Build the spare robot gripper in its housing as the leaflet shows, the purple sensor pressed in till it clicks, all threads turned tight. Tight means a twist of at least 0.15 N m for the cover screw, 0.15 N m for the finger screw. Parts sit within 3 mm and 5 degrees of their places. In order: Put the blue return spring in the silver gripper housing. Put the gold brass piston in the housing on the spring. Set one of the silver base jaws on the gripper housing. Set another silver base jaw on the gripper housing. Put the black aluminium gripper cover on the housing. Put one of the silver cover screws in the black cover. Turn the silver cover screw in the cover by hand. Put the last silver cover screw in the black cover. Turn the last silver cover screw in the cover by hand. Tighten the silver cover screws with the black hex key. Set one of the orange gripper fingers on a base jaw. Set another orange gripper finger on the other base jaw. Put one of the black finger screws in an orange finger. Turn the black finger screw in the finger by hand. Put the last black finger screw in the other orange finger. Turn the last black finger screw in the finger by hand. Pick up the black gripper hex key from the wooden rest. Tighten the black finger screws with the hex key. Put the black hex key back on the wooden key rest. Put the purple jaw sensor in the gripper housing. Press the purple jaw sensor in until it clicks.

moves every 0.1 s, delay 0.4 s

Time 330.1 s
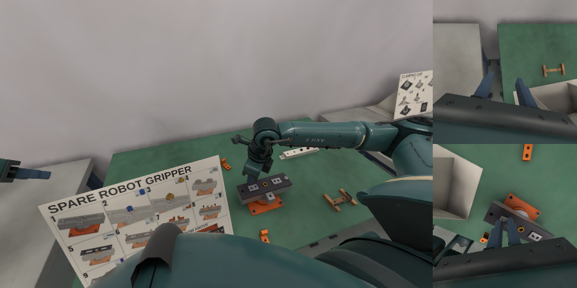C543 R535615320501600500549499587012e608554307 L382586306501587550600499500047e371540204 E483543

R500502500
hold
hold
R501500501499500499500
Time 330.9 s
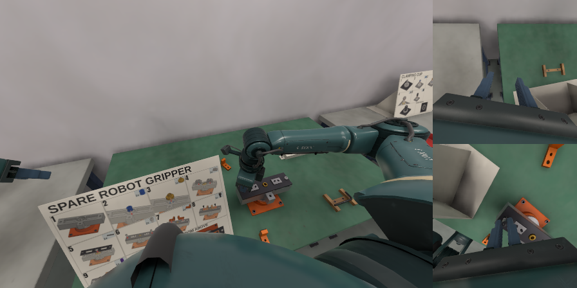C543 R530619315500600500539500592012e604557309 L382586306501587550600499499047e371540204 E483543

R500506500
R500506500
R500506500
R500506500
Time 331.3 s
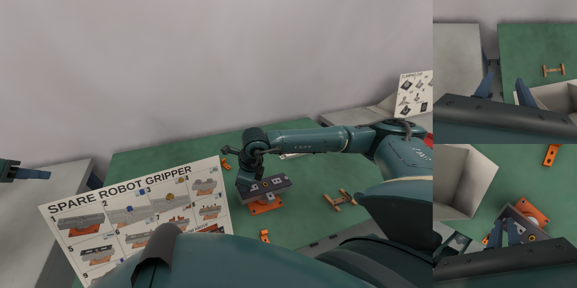C543 R530620316502600499539500592012e603558310 L382586306501587550600499499047e371540204 E483543

R500505501
hold
hold
hold
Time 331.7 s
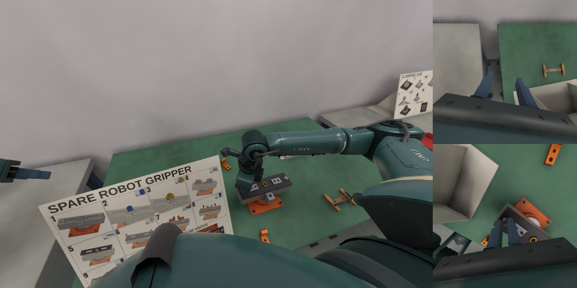C543 R530622316502600499539500592012e603559310 L382586306501587550600499499047e371540204 E483543

R499501501
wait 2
R500502501
R500502501500503500500
R500502501500520500500
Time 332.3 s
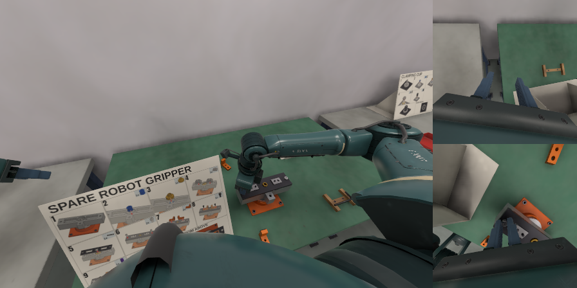C543 R530623316502600499539501592012e603559310 L382586306501587550600499499047e371540204 E483543

R500502501500539500500e501502499
R500502501501548500500
R500502501501549499500
R500502501500550500500
R500502501500550500500e500505498
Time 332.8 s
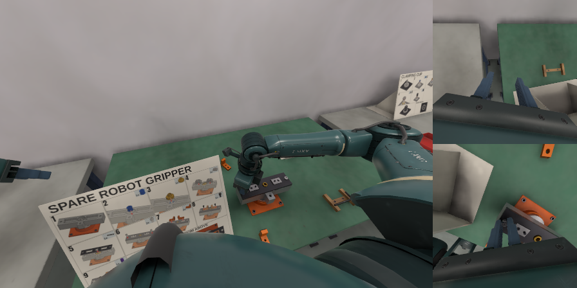C543 R530623316502600498563500577012e603560310 L382586306501587550600499499047e371540204 E483543

R500502501500550499500
R501502501500550499500
R501502501500550500500e501503498
R501502501500550500500
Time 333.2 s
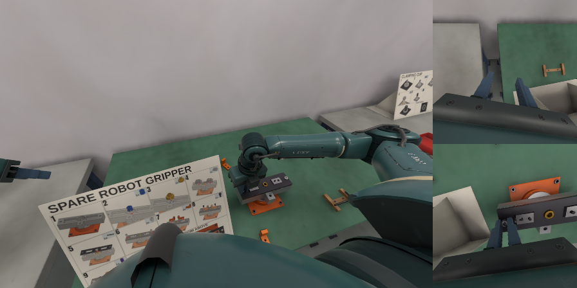C543 R530623316501600499599499516012e603562309 L382586306501587550600499499047e371540204 E483543

R501502501500550499500
R501502501500549499500
R501502501500549499500
R502502501500547499500
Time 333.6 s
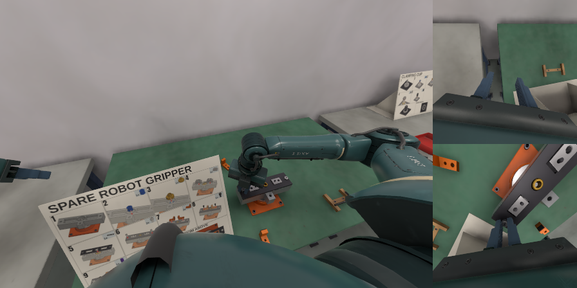C543 R530623316501600499588499453012e603563308 L382586306501587550600499499047e371540204 E483543

R502502501500530499500
Re499498501
R502502500500502500500
hold
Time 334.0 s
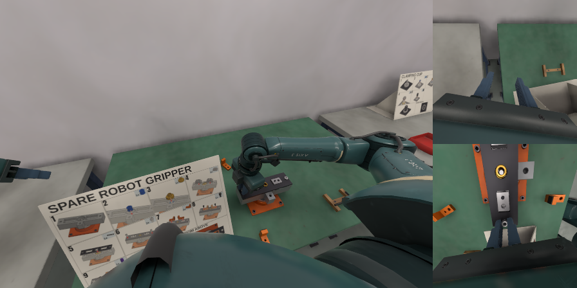C543 R530623316501600499528499404012e603566307 L382586306501587550600499499047e371540204 E483543

hold
R502502500500480499510
R502502500500459499507
R502502501500450500500
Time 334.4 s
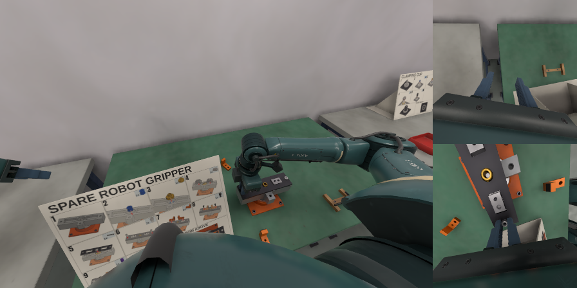C543 R530623316501600500519500402012e603566307 L382586306501587550600499499047e371540204 E483543

R500500500500449500500
R500499500500449500500
R500499500500449500500
R500500500500449500500e499493503
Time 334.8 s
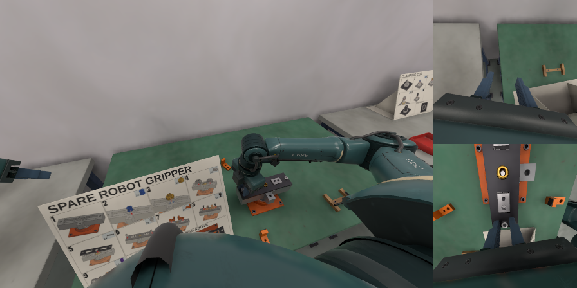C543 R530624316501600499562499422019e603565307 L382586306501587550600499499047e371540204 E483543

R500500500500449500500
R500500500500450500500
R500500500500450500500
R500500500500449500500
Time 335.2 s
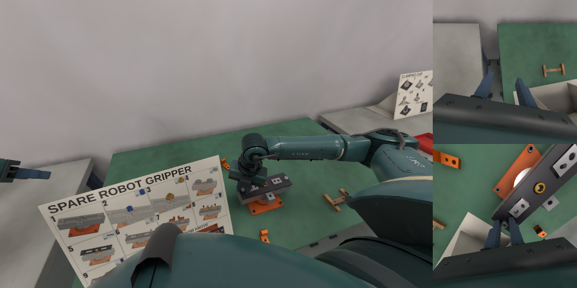C543 R530624316502600499599498486019e603563308 L382586306501587550600499499047e371540204 E483543

R500500500500449501500
R500500500499450501500e500493502
R500500500499457500481
R500500500500491500500
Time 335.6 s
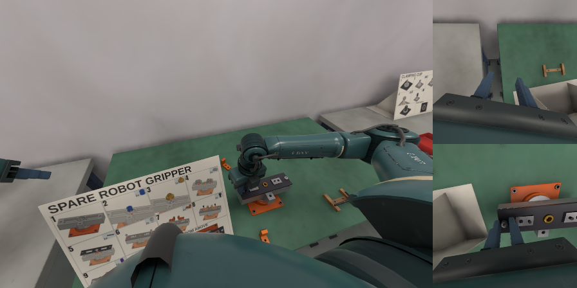C543 R530624316502600499582499558019e603561309 L382586306501587550600499499047e371540204 E483543

R500500500501529500500
R500500500501548500500
R500500500500551499500e501504499
R500500501500551499500
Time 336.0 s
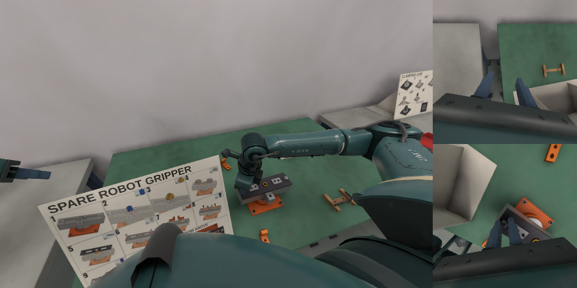C543 R530624316502600498544501590012e603559310 L382586306501587550600499500047e371540204 E483543

R500500501500552500500
R501500501500552500500
R501500501500551499500e500503499
R501500501500551499500
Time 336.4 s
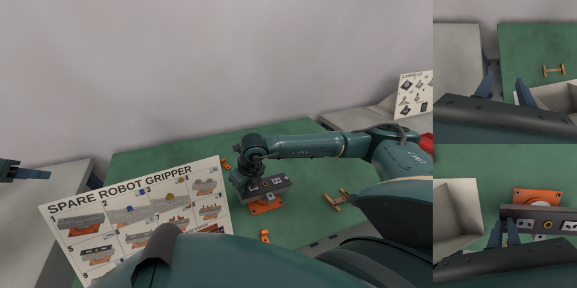C543 R530624316502600499589499546012e603561309 L382586306501587550600499499047e371540204 E483543

R501500501501551499500
R501500501501551499500
R501500501500551499500e500503499
R501500501500552500500
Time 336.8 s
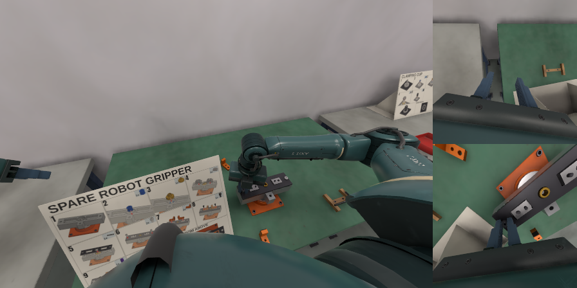C543 R530624316501600499593498463012e603563308 L382586306501587550600499499047e371540204 E483543

R501499501500548499500
R501499500500530499500
R501499500500511500500
hold
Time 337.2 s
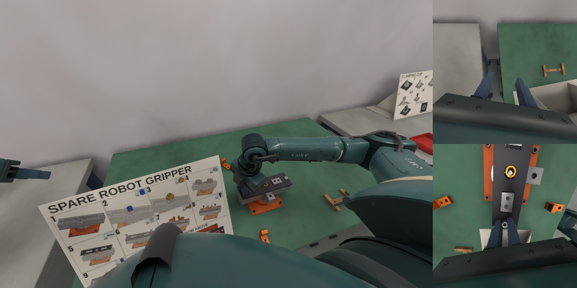C543 R530624316501600499541499409012e603565307 L382586306501587550600499499047e371540204 E483543

hold
R501499500500478500510
R501499500500457500507
R501500500500449500500
